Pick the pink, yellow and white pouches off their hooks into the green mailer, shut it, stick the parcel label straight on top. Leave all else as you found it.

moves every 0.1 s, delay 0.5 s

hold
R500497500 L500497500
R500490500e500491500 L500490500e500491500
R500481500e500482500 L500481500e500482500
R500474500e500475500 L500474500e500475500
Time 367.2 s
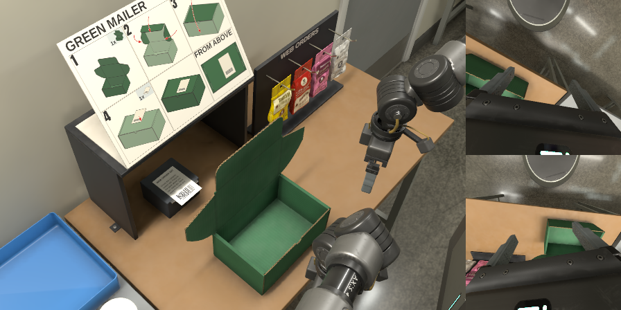C549 R579725431500600500460500408110e637638464 L547749366500600500460500408110e524669309

R501474500e501475499 L501474500e501474499
R500477500e500476500 L500477500e500476500
R500484500e498481501 L500485500e499482501
Le498492501
R500499500 L500499500
hold
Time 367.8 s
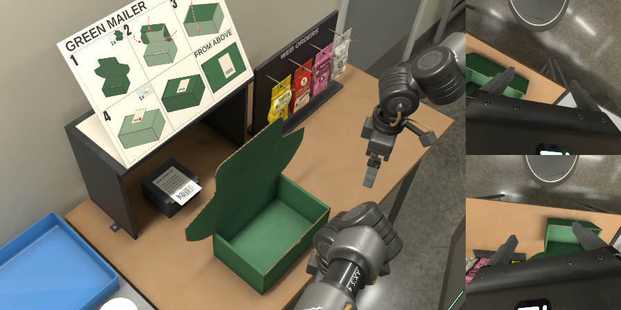C549 R579718431500600500460500408110e637630463 L547742366500600500460500408110e524661309

hold
hold
B499500499
B491500491
B478500475
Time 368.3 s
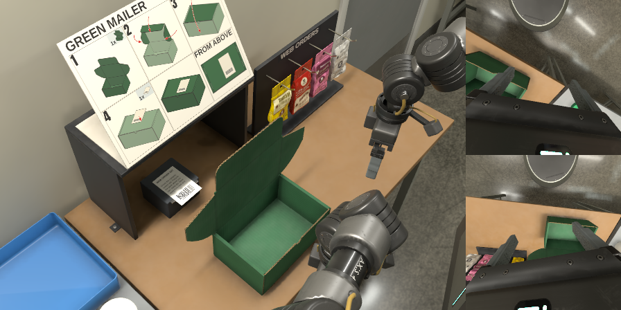C549 R579713431500600500460500408110e637626464 L547737366500600500460500408110e524657309

B465501461
R507498499 B460502456
B467501464
B483500482
hold
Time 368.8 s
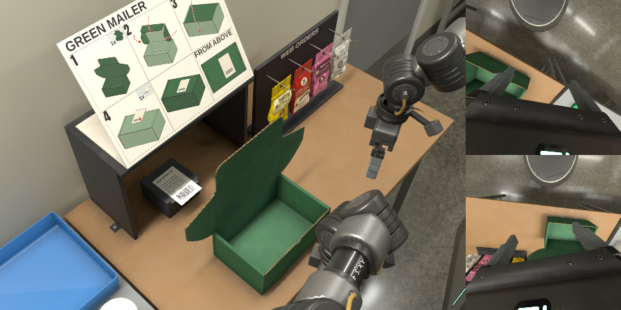C549 R583713431501600500457500409110e643626462 L550737367501600500458500409110e526657310

hold
R495501501
hold
hold
hold
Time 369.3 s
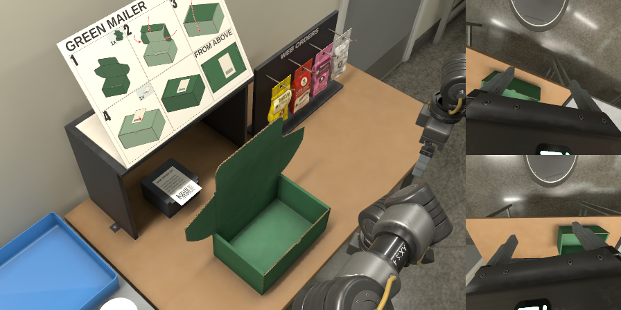C549 R606712430499600500449500414110e665626456 L565736370499600500449500414110e533657317

hold
hold
hold
hold
hold
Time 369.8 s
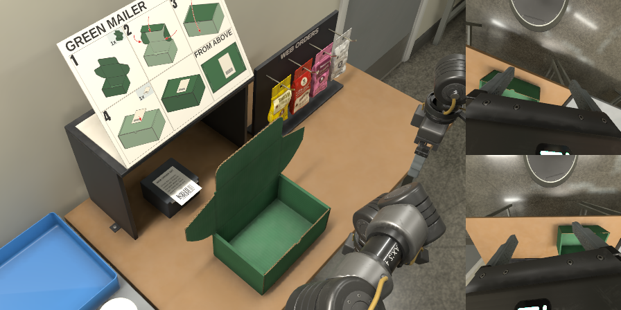C549 R604713431500600500449500414110e664626456 L564736370500600500449500414110e533657317

R499500500500513500500e494507512 L490501499500496500460e501497494
R499500500500529500500e488514523 L480502499500490499460e502494488
R500500500500545500500e484519529 L470503499500484499460e504492483
R500500501500555500500 L465503499500480499460e503494483
R500500500500561500500 L462504499500478499460e503494485
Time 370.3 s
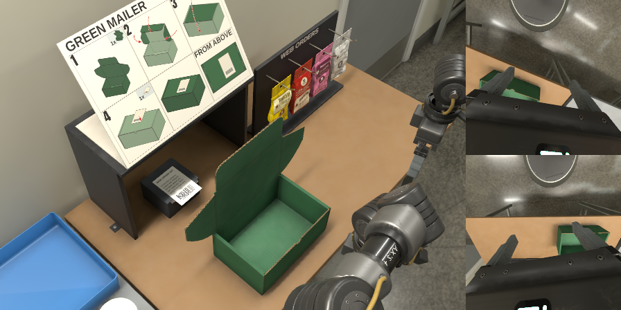C549 R603713431500600500449500414110e664626456 L564737370500600500449500414110e533657317

R500500499500563500500 L460503498501477499500e500498487
R501500499500562500500 L460503498501478499500e497503490
R501500500500562500500 L460503498500478499500
R500500501500562500500 L461504499500477499500e495507495
R500500500500562500500 L462504499500477500500e499501497
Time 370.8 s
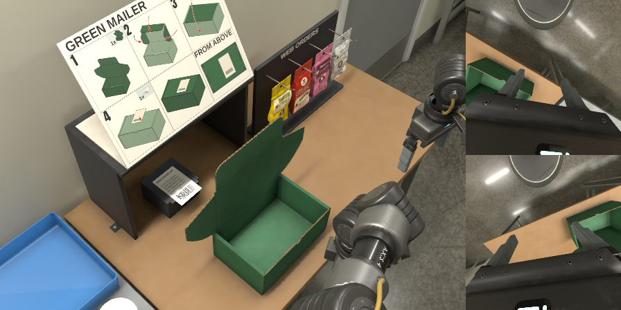C549 R603713431500600500409500458110e659631465 L552738370501600500469500405058e534654310

R500500500500562500500 L461504498500477500500e500500499
R501500499500562500500 L461503498500478500500
R500500500500562500500 L461503499500478499500
R500500500500561500500e498502503 L461504499500478499500
R499500500500553500500 L461505499500477499500
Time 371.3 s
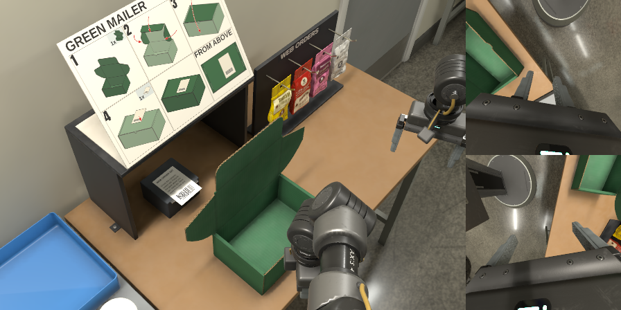C549 R603713431500600500423500563110e658632466 L531740369504600502509501400040e532656307

R500501502500543501477 L461504499500478500500
R499506514501527504500e506504507 L461503498500477500500
R497512530504513508500 L462503499500479500500
R494518546507506512500 L466503499500481500500
R493522555509505515500 L473503500500486500500
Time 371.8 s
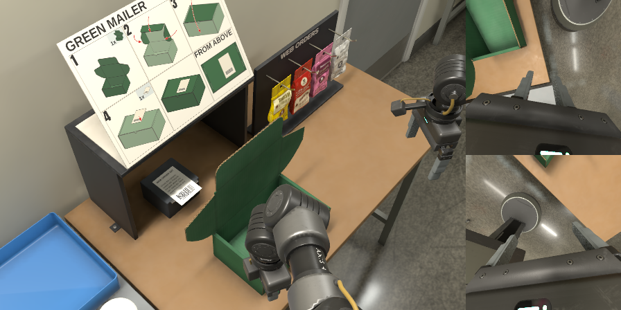C549 R603713431500600500509500600110e657633468 L513742368505600503544500410040e530660308

R492523560511505517500 L483502500500492500500
R492523562512505519500e522522530
R492523562512505519500e521526530
R493523562511505519500e520531531
R493522561511505518500
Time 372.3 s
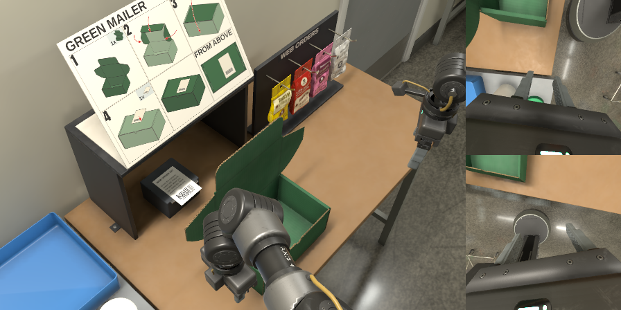C549 R601719445487599508536497593087e662638475 L496743367505600505571500429040e528664313

R493522562512505518500
R493522562512506519500
R493521561512506519500
R493520561511505519500
R493521560511505519500e531567527
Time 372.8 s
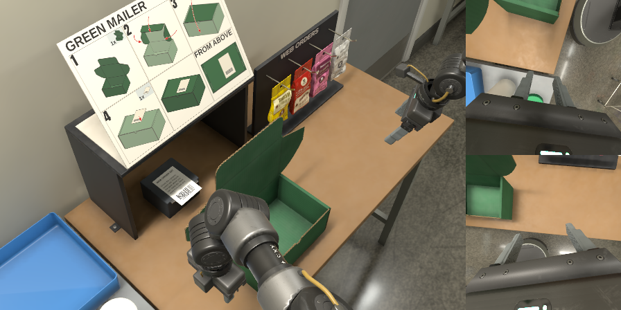C549 R597730474461588527546493589087e672651490 L494744367505600505573500431040e528665314

R493521561511505519500e538576523 L500500500500499500500
R493521560512506518500e543576515
R493519557511506517500e541568507
R493518551511505516500e537557501
R489518546510505516500e526549498
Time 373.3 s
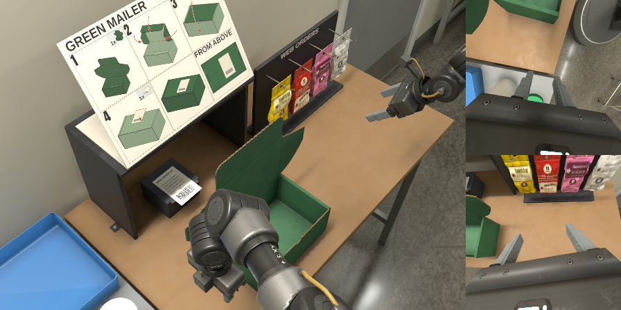C549 R594740503441567544555494583087e683676504 L494744367505600505572500431040e528665314

R486519544510505515500e511540500
R483519541509505515500e494535502 Le500500500
R480519536509504513500e481533503 L500500500
R479519529508503512500e471528505
R485513518506502508500e477520503
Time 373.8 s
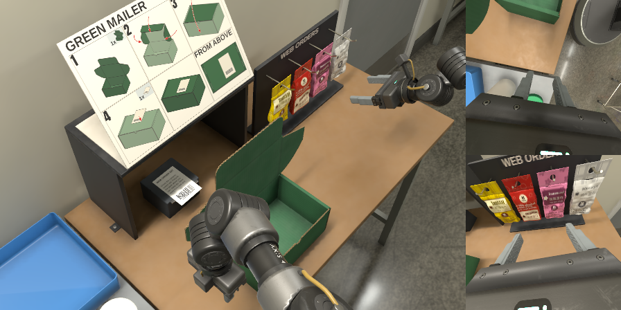C549 R590749526431544558563496578087e699705508 L494744368505600505573500432040e528665314

Re489510501
R498499501
hold
hold
hold
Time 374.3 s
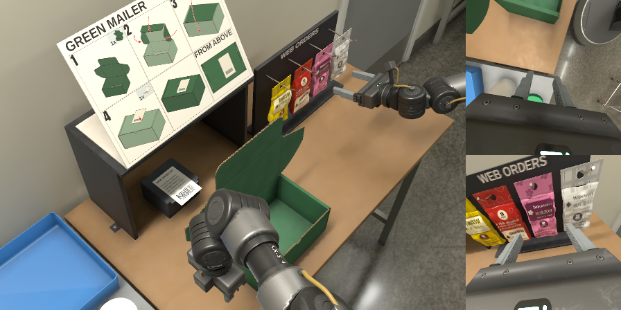C549 R581759543429521567569500573087e691719510 L494744368505600505573500432040e528665314

hold
R499500500
hold
hold
hold
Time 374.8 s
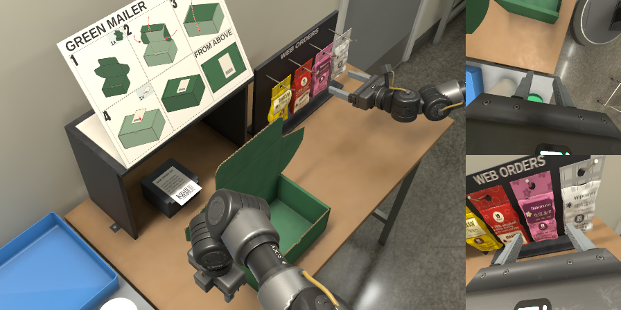C549 R581759543429520568569500572087e691720510 L494743368505600505573500432040e528665314

R492502506
R483505514
R475507520
R474507522e473500502
R476506522
R480505520
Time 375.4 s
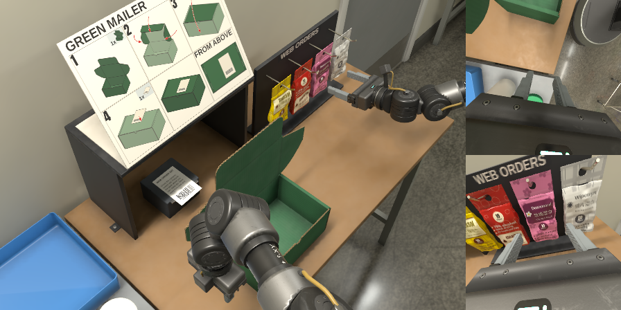C549 R580759544429520568569500572087e690720510 L494744368505600505573500432040e528665314

R485504514
R490503510
R494501505
hold
hold
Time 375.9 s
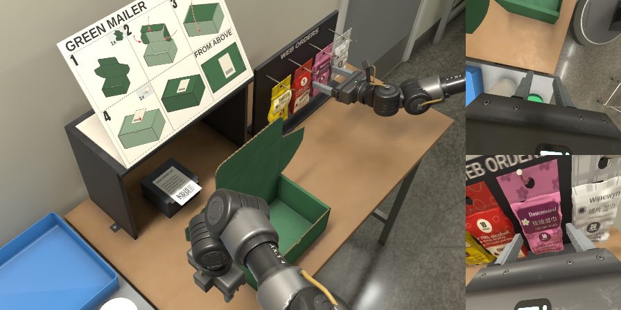C549 R568762554429519567569500573087e678721511 L494744368505600505573500432040e528665314

R501499500500500500471
hold
R500500500
hold
hold
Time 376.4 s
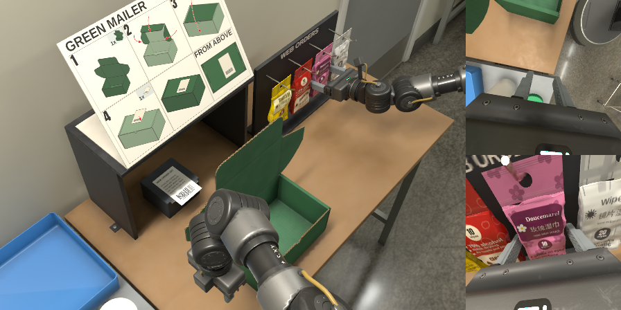C549 R565763557429520568569500573087e675722510 L494744368505600505573500432040e528665314

hold
hold
hold
hold
hold
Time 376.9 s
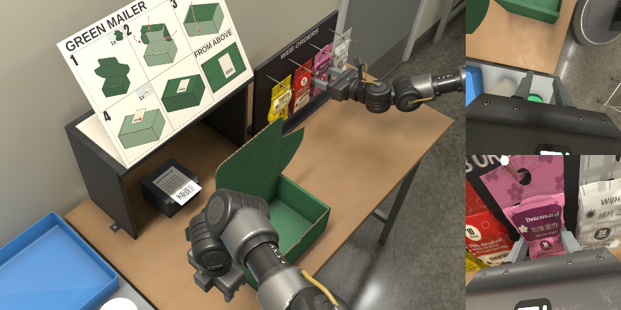C549 R565763557429520567569500573059e675722510 L494744368505600505573500432040e528665314

R501499500
hold
hold
hold
hold
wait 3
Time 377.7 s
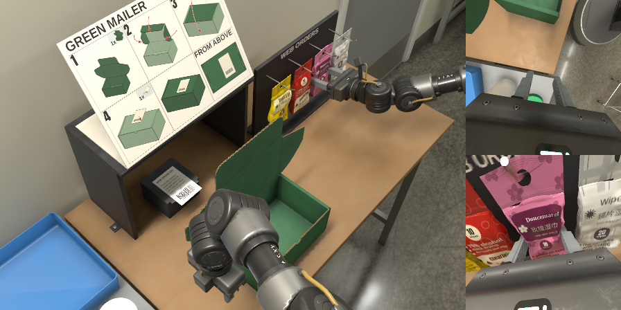C549 R565763557429520567569500573059e675722510 L494744368505600505573500432040e528665314

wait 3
R505498496
R509497491
R514497487
R515496485
R519491483
R521485480500499500500
R525483476500496495500
R528485471500492490500
R530485465500489485500
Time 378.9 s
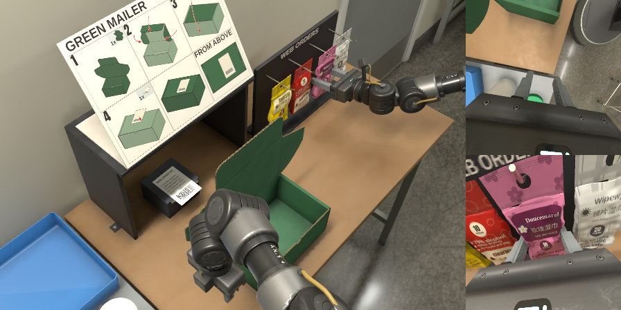C549 R569762553429520567569500573059e680721510 L494744368505600505573500432040e528665314

R529486459500487483500
R521488451500486482500
R511492446500485482500
R498496443500485481500e485481505
R490500444500486481500e466476508
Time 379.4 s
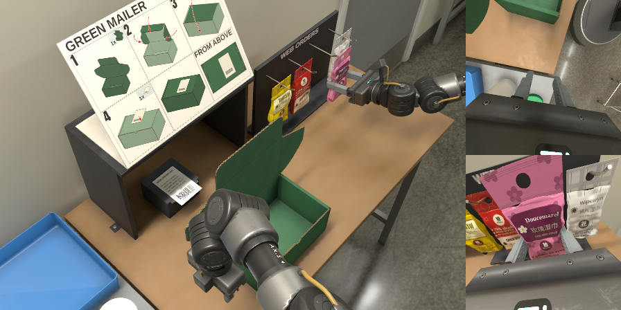C549 R582756541426527562562493578059e696716509 L494744368505600505573500432040e528665314

R485501444500487481500
R484502445500487481500
R484501444500487480500
R484501445500487480500
R483501445500487481500
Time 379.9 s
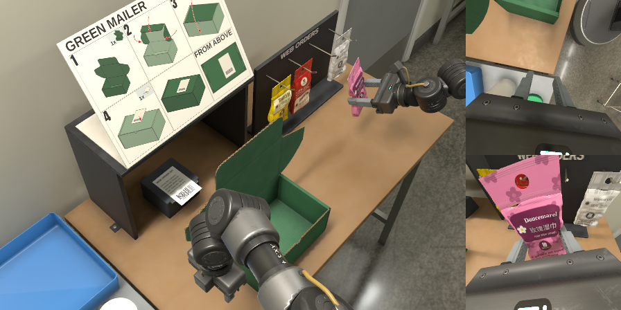C549 R586752518424546546541479589059e698708509 L495743368505600505573500432040e528665314

R482502446500487481500e432462485
R480503447500487481500
R478503448500486481500
R475505450500486481500e438472471
R472506452500486481500e439471465
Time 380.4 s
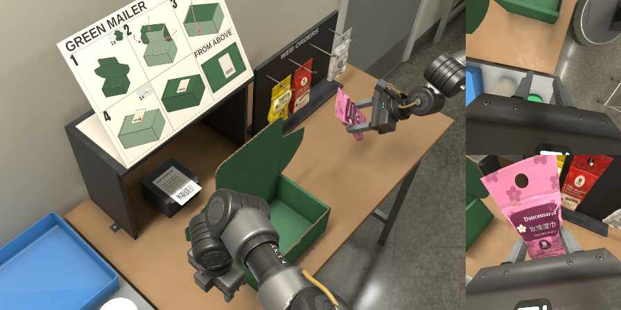C549 R579753493433568531513470595059e669693509 L494744368505600505573500432040e528665314

R469508455500487482500e440477461
R467509458500487482500e443489462
R464511462500487482500e444497459
R462512464500486482500e444501455
R461513466499486482500e446499447
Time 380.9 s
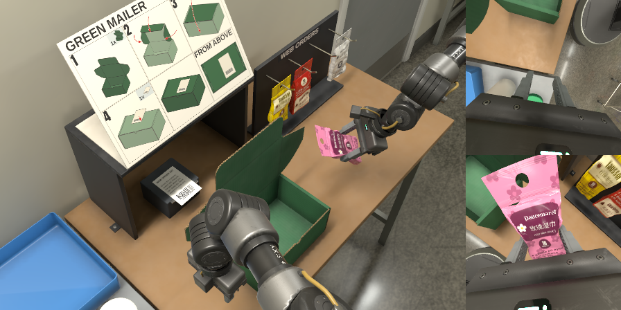C549 R569755468451586518483471594059e639678497 L494744368505600505573500432040e528665314

R460512467500486482500e448498439
R460512470500487483500e449503431
R460512471500487483500
R465511475500488484500
R471509479500489486500
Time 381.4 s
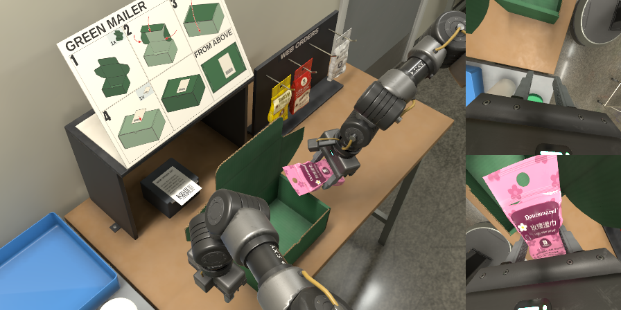C549 R550760448479597509452482586059e612675476 L494743368505600505573500432040e528665314

R482504487
R492501494500497497500
hold
R501499501
R500499501501500501500
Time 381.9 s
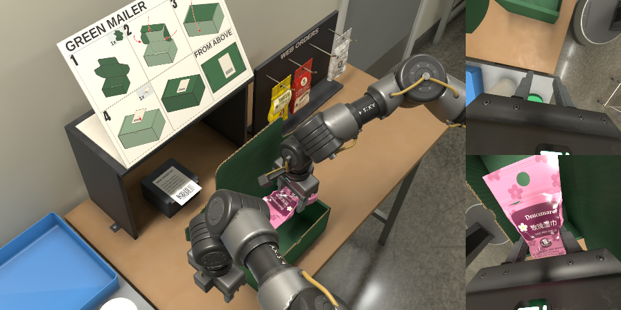C549 R533766435506600507433499574059e590681441 L494744367505600505573500432040e528665314

hold
hold
hold
hold
R500513500
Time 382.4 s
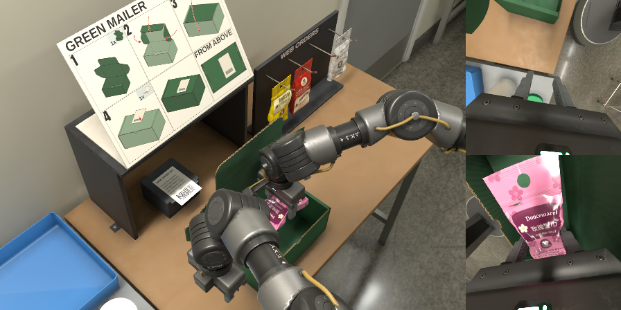C549 R531766434508599507431500572059e587684435 L495743368505600505573500432040e528665314

R500527499
R500542499
R500548500
R501551501
R501548500
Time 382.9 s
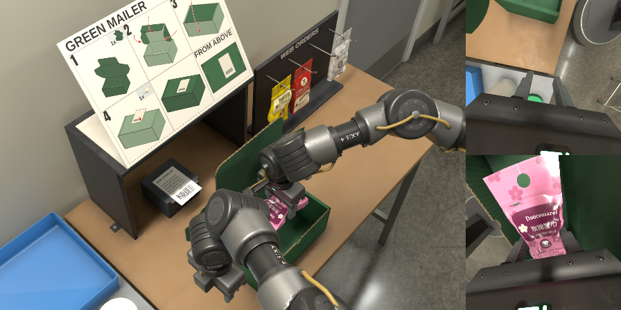C549 R531767434507599508431500572059e587684435 L494743368505600505573500432040e528665314

R500534500
R500521500500500500528
R499508500
hold
hold
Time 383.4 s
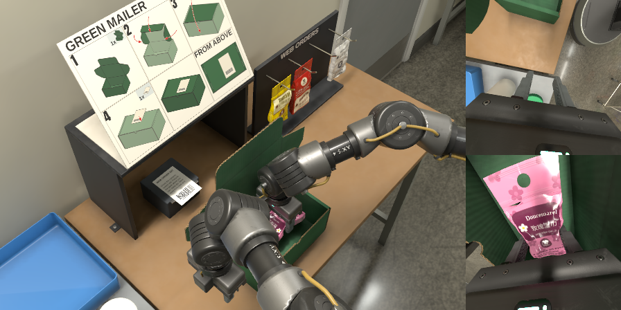C549 R531789434508599508431500572059e585698437 L494744368505600505573500432040e528665314

hold
hold
R501500500
hold
hold
